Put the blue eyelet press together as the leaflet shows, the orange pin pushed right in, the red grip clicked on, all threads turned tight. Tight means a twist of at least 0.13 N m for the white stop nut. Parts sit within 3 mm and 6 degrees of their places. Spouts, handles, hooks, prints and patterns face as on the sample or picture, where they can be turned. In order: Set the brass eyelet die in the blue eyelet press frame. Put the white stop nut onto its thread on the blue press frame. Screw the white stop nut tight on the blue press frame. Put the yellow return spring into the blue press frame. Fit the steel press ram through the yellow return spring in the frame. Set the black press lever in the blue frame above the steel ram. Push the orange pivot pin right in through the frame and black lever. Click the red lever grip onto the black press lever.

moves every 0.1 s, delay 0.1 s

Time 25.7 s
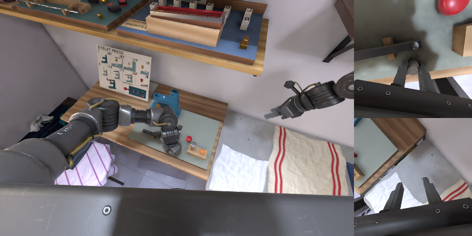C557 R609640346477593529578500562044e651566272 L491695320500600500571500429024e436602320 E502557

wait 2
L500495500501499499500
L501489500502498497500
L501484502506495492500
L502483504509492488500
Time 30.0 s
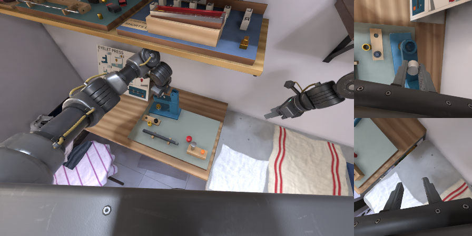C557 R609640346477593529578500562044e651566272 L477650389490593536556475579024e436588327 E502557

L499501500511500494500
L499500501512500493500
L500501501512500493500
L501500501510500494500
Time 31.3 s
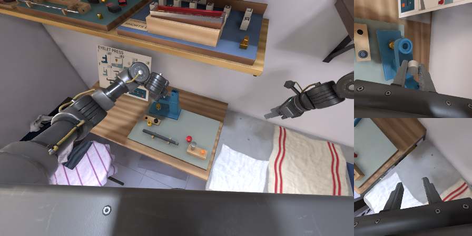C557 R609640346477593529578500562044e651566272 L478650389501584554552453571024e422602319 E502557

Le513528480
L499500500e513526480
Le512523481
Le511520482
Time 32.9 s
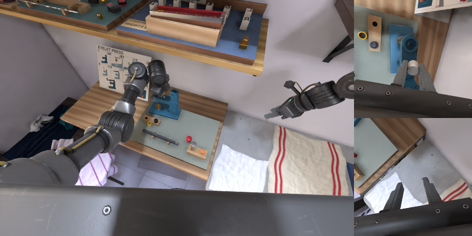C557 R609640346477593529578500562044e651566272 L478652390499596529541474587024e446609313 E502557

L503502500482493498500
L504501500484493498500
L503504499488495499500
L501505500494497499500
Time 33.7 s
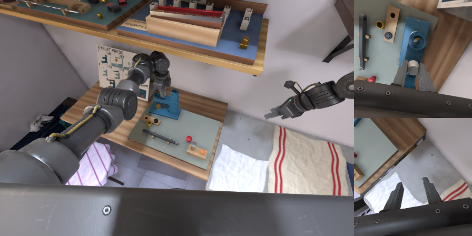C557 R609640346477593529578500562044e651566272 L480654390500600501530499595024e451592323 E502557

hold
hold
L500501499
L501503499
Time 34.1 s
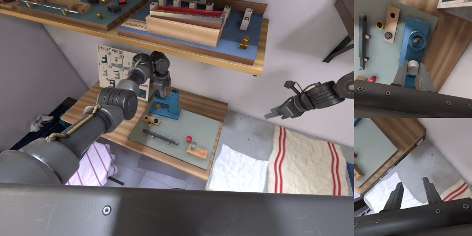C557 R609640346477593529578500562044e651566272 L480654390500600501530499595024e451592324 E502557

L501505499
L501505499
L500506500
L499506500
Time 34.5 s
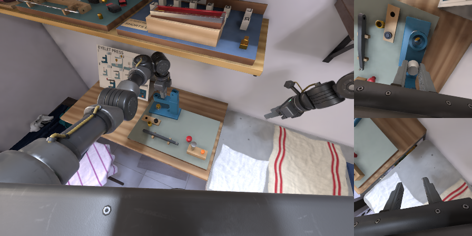C557 R609640346477593529578500562044e651566272 L481656389500600501530499595024e451592323 E502557

L499506500
L500505500500503500500
L500504500500520500500
L500502500500539501500e498488506
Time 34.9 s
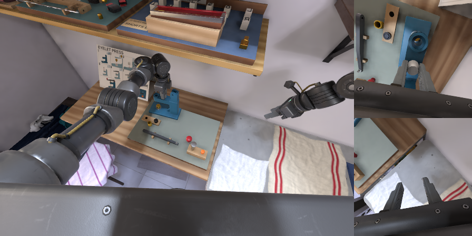C557 R609640346477593529578500562044e651566272 L480658389500600500533500595024e451593323 E502557

L500499500500552500500
L500499500501556500500
L500499500500556500500
L500499500500556500500
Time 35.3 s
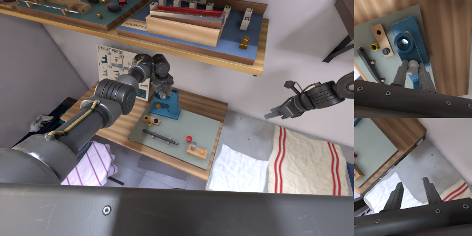C557 R609640346477593529578500562044e651566272 L480658389500600500583500556024e451587326 E502557

L500499500501556500500
L500499500501557501500
L500499500501556501500e500499500
L500499500501556500500e499503499
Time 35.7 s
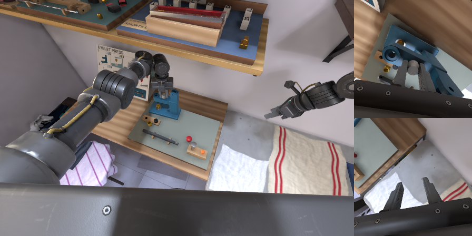C557 R609640346477593529578500562044e651566272 L480658389500600500599500487024e451581328 E502557

L499499500501555500500
L499499500501552500500
L499499500501535501500
L499499500501517500500
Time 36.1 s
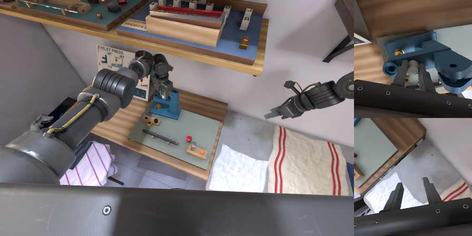C557 R609640346477593529578500562044e651566272 L480659389501600500568499427024e451580328 E502557

hold
hold
hold
L499499500501500501510
hold
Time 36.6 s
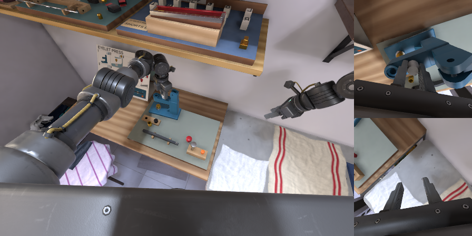C557 R609640346477593529578500562044e651566272 L480659389501600500562499421024e452579328 E502557

hold
L500500500501499500500
L500500500500487500500
L500501500500465500500
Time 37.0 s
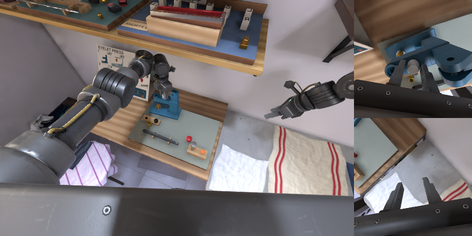C557 R609640346477593529578500562044e651566272 L480658389500600501562500422034e452580329 E502557

L500500500500446499500e497510497
L500500500500438499500
L499499500500437499500
L500500500500436500500e499518493
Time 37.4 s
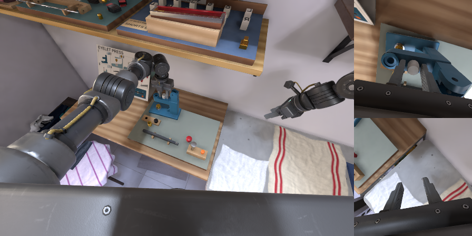C557 R609640346477593529578500562044e651566272 L480658389500600500597500477034e451583328 E502557

L500501500500436500500
L500500500500436500500
L500499500500437500500
L500500499500437499500
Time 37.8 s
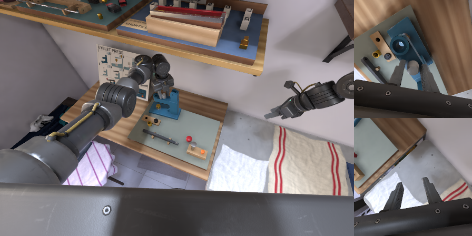C557 R609640346477593529578500562044e651566272 L480659389500600500583500556034e451589325 E502557

L500500499500437499500
L499500499500436500500
L499500500500436500500
L500500500500436500500
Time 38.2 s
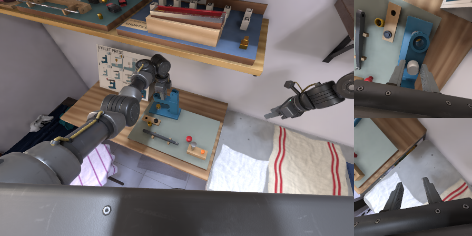C557 R609640346477593529578500562044e651566272 L480658389500600500515500599034e453597321 E502557

L500500500500437500500
L500500500500437500500
L500500499500437500500
L500500499500437500500
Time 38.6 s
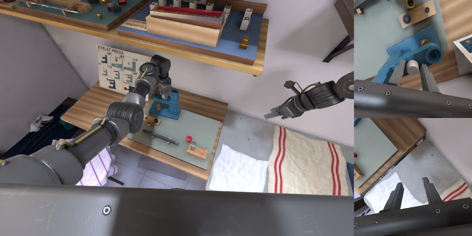C557 R609640346477593529578500562044e651566272 L480659389500600500438500578034e455602317 E502557

L500500500500437500500
L500500500500437500500
L500500500500437500500
L500500500500437500500
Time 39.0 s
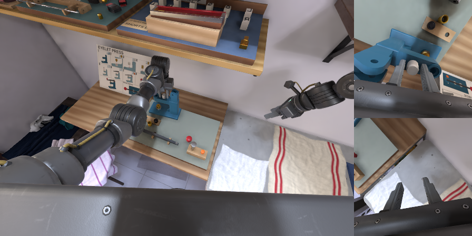C557 R609640346477593529578500562044e651566272 L480658389500600500400500508034e458604315 E502557

L500500500500437500500
L500499500500438500500
L500500500500437500500
L500500500500437500500
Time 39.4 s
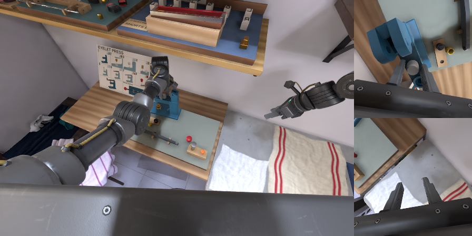C557 R609640346477593529578500562044e651566272 L480659389500600500426500432034e461601315 E502557

L500500500500437500500
L500500500500437500500
L500499500500449500500
L500499500500471500500
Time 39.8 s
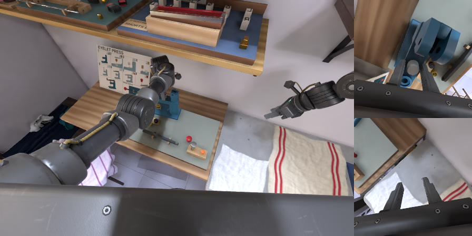C557 R609640346477593529578500562044e651566272 L480659389500600500499500400034e466595318 E502557

hold
hold
L500500500500500500485
hold
hold
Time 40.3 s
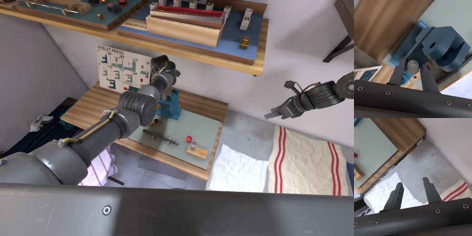C557 R609640346477593529578500562044e651566272 L480659389500600500515500401034e468592319 E502557

hold
hold
hold
L499500500500513500493
L499500500500535500504
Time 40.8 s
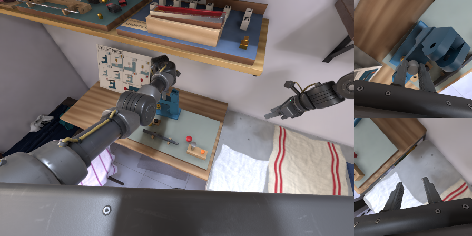C557 R609640346477593529578500562044e651566272 L481659389500600500515500401024e468592319 E502557

L499500500500554500500
L499500500501562501500
L499500500501564500500
L499500500501564500500
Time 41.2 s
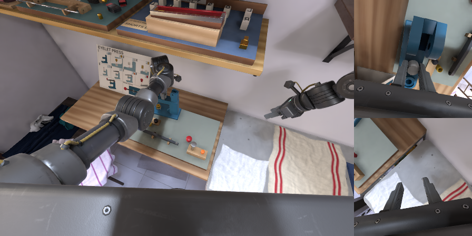C557 R609640346477593529578500562044e651566272 L480659389500600500459500409024e465597317 E502557

L499500500501564501500
L499500500501564501500
L499500500501564500500
L499500500501565500500
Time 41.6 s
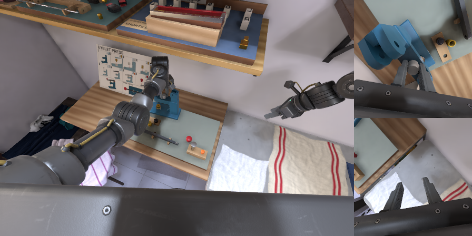C557 R609640346477593529578500562044e651566272 L480659389500600499405500468024e460602315 E502557

L499500500501564500500
L499500500501565500500
L499500500501564500500
L499500500501564500500
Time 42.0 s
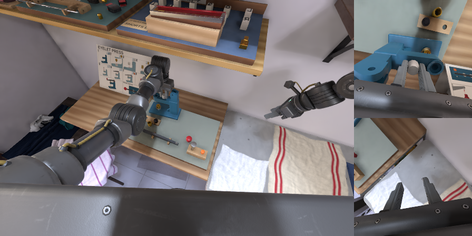C557 R609640346477593529578500562044e651566272 L480659389500600499412500548024e457603315 E502557

L499500500501564500500
L499500500501564500500
L499500500501564500500
L499500500501564500500
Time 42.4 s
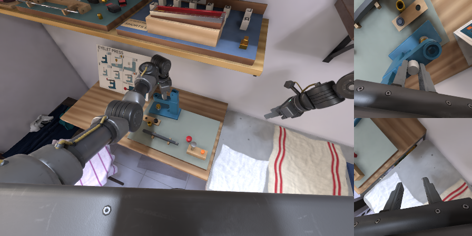C557 R609640346477593529578500562044e651566272 L480659389500600500476500597024e454601318 E502557

L499500500501564500500
L499500500501564500500
L500500500501564500500e494480512
L500500500500564500500
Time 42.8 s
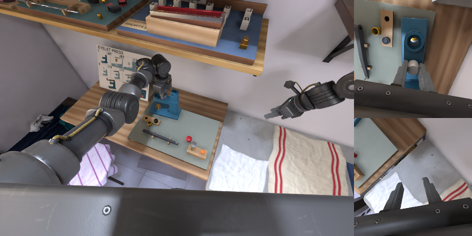C557 R609640346477593529578500562044e651566272 L480659389500600500555500583024e452594323 E502557

L500500500500564500500
L500500500500564500500
L499500500500564500500e500485506
L499500500500564500500
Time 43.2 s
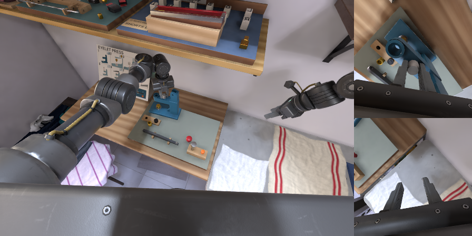C557 R609640346477593529578500562044e651566272 L481659390500600500599500515024e451585327 E502557

L499500500500564500500
L499500500500564500500
L499500500500552500500e500497501
L499500500500530500500
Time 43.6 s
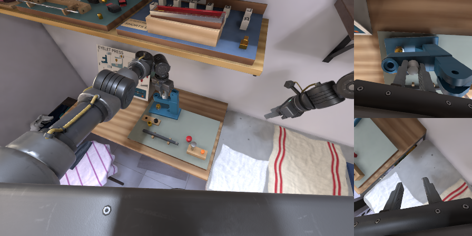C557 R609640346477593529578500562044e651566272 L480659389500600500578500438024e452580329 E502557

hold
hold
hold
L499500500500500500510
hold
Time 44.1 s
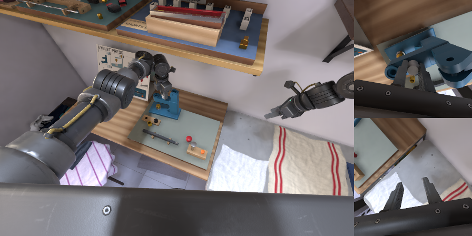C557 R609640346477593529578500562044e651566272 L480659389500600500559500419024e451581328 E502557

hold
hold
hold
hold
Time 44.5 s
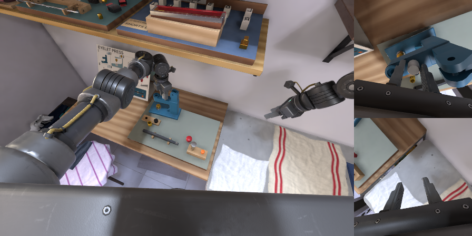C557 R609640346477593529578500562044e651566272 L480659389500600500559500419034e452581328 E502557

L501499500500487500500
L501499500500466500500
L500500500500447500500e498512496
L499500500500438500500
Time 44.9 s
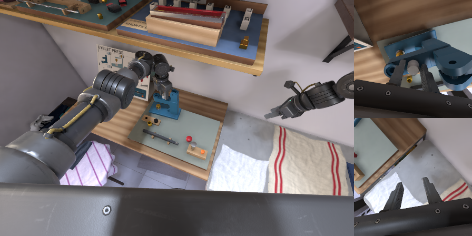C557 R609640346477593529578500562044e651566272 L480659389500600500572500431034e451581328 E502557

L499500499500436500500
L500500499500436500500
L500500499500437500500
L500500500500436500500e502524488
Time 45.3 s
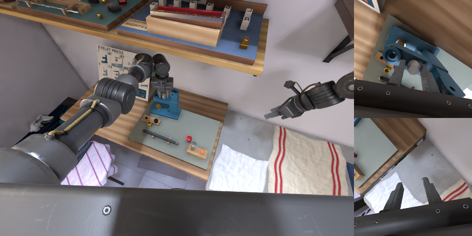C557 R609640346477593529578500562044e651566272 L480659389500600500600500504034e451587326 E502557

L500500500500436500500
L500501500500436499500
L499500500500437500500
L499500499500437500500
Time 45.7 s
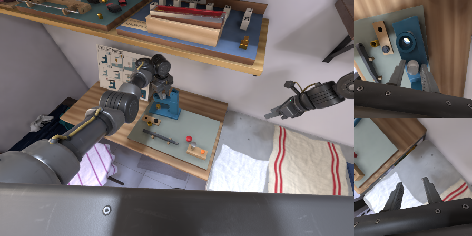C557 R609640346477593529578500562044e651566272 L481659389500600500564500576034e452595322 E502557

L500500499500437500500
L500500499500437500500
L500500500500437500500
L500500500500438500500
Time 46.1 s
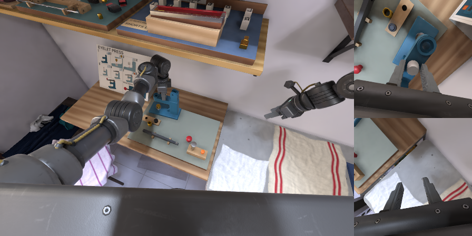C557 R609640346477593529578500562044e651566272 L480659389500600500488500599034e455602317 E502557

L500500500500437500500
L500500500500437500500
L500500500500437500500
L500500500500437500500
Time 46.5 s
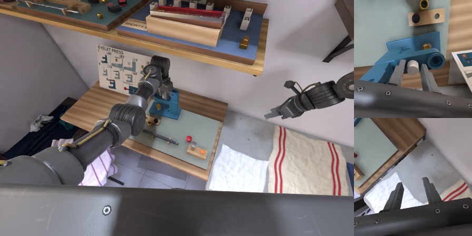C557 R609640346477593529578500562044e651566272 L480659389500600500419500559034e457604315 E502557

L500500500500437500500
L500499500500437500500
L500500500500437500500
L500500500500437500500
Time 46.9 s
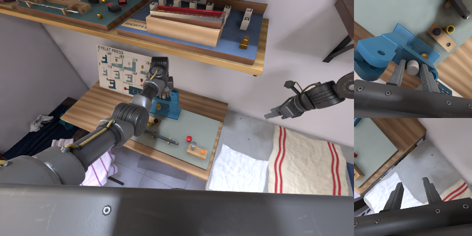C557 R609640346477593529578500562044e651566272 L480659389500600500402500481034e460602315 E502557

L500500500500437500500
L500499500500437500500
L500500500499437500500
L500499500499437500500
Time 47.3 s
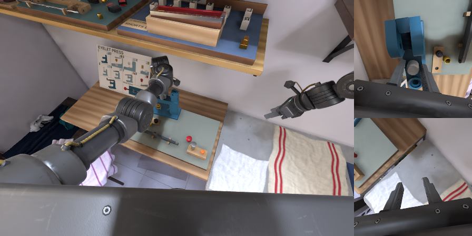C557 R609640346477593529578500562044e651566272 L480659389500600500447500415034e465597317 E502557

L500499500500449500500
L500500499500471500500
hold
L499499500
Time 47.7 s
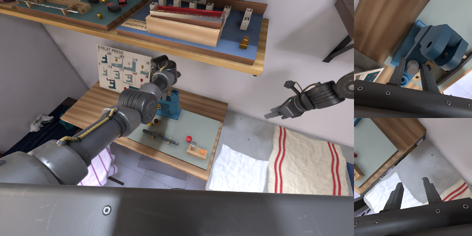C557 R609640346477593529578500562044e651566272 L480659389500600500510500401034e468590319 E502557

L499499500500501500486
hold
L500500500
L500500500500500500494
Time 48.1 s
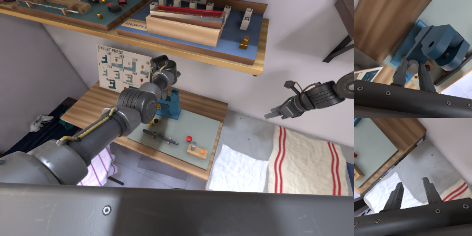C557 R609640346477593529578500562044e651566272 L480659389500600500511500401024e468590319 E502557

L500500500500512500500
L500500500500534500500
L500500500501553500500
L500500500501562500500
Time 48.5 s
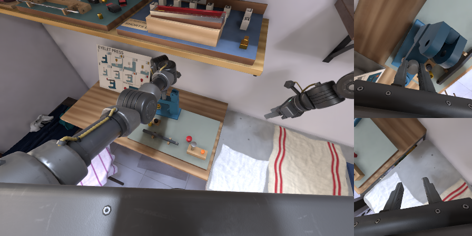C557 R609640346477593529578500562044e651566272 L480659389500600500495500400023e468591319 E502557

L500500500501563500500
L500500499501563500500
L500500499501564500500
L500500499501563500500
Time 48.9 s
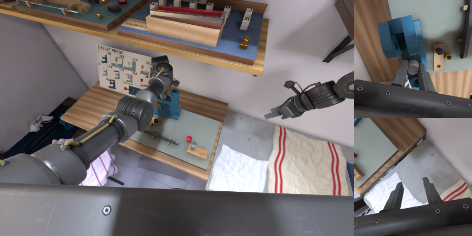C557 R609640346477593529578500562044e651566272 L480659389500600500425500434023e464598317 E502557

L500500499501563500500
L499500499501563500500
L499500499501563500500
L499500499501563500500
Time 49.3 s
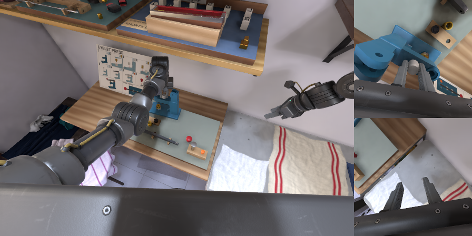C557 R609640346477593529578500562044e651566272 L481659389500600499401500511023e460602315 E502557

L499500499501563500500
L499500499501563500500
L499500499501562500500
L499500500501563500500
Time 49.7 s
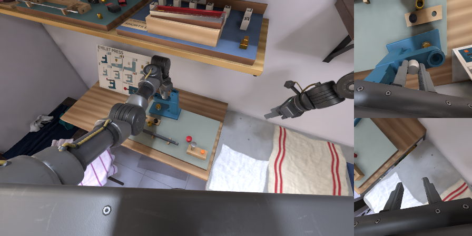C557 R609640346477593529578500562044e651566272 L481659389500600499439500580023e457603315 E502557

L499500500501564500500
L499500500501564500500
L499500500501563500500
L499500500501562500500
